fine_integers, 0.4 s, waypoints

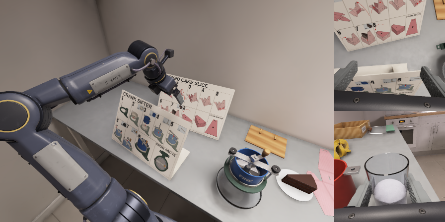R 446 -800 61, 6 -97 -22, -100 -6 0, 56. L 460 327 358, 49 -8 -87, -17 -98 0, 110. Base. Head 35 42. Camera 41 47 723, 61 43 -67, 57 -82 0
44560,-79966,6083,14195,-13293,11362,5604,46049,32714,35796,29829,-2626,7992,11000,0,0,0,6120,7315

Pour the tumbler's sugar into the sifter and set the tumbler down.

43897,-74915,10259,14679,-12478,11121,4607,46035,32734,35797,29819,-2621,8000,11000,-1,-1,0,6116,7315
